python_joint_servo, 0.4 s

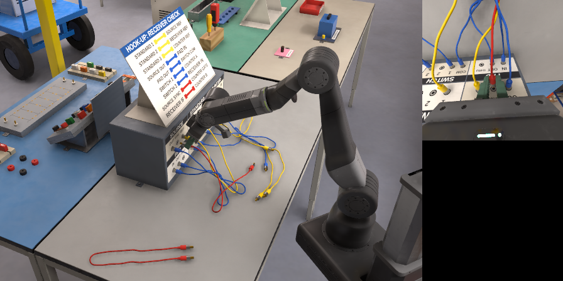R joints -46 31 85 -4 37 8, 521 365 169, 35 29 -89, -65 76 0, 14. Torso joints 451. Camera -656 863 1136, 72 -36 -60, -44 -90 0
arm.servo_j([-0.795, 0.538, 1.485, -0.069, 0.650, 0.138])
arm.gripper.move(0.014)
torso.move(0.451)

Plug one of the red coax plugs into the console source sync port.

arm.servo_j([-0.793, 0.567, 1.436, -0.065, 0.670, 0.132])
arm.gripper.move(0.000)
